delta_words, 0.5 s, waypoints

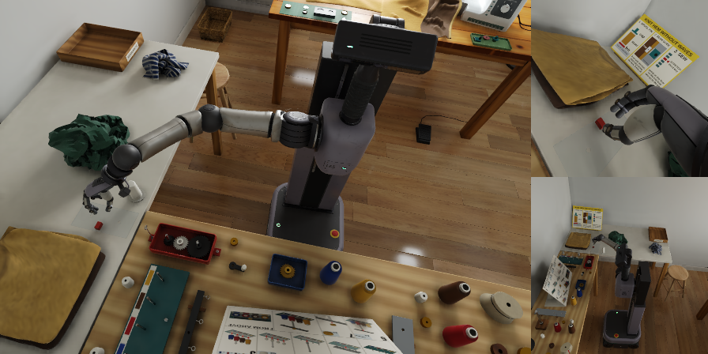R -439 846 426, -5 95 -30, -98 -10 -15, 20, tips 13 23 104, 20 56 105, 6 56 105, -8 34 55. Base. Camera 1728, 5 83 55, 100 -6 0

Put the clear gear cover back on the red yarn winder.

R left 35 down 43 away 10 tipnear 5 cw 20 tipright 6 close 1t500500500i500499500m500500500r500500500 B500500500
